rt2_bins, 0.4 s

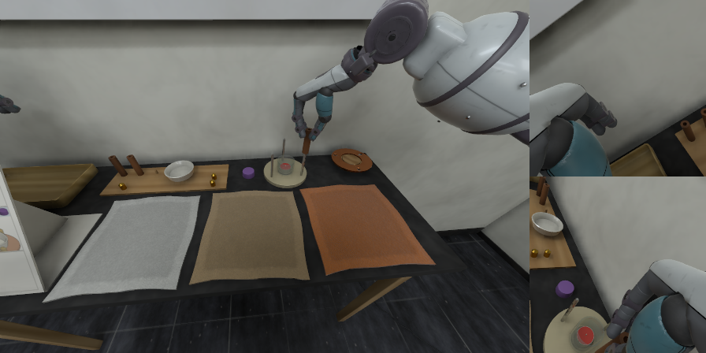R 695 -165 176, 1 -1 -100, 76 65 0, 9, tips 21 42 153, 30 69 154, 5 74 154. L 659 557 259, 0 0 -100, -100 0 0, 119, tips 21 13 152, 30 -130 154, 6 -130 154. Base. Head -5 42. Camera 262 -7 412, 74 -6 -67, -9 -100 0

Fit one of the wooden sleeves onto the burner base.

0 128 128 120 128 128 128 255 128 128 128 128 128 128 128 128 128 128 128 128 128 128 128 0 128 128 128 128 128 128 128 128 128 128 128 128 128 128
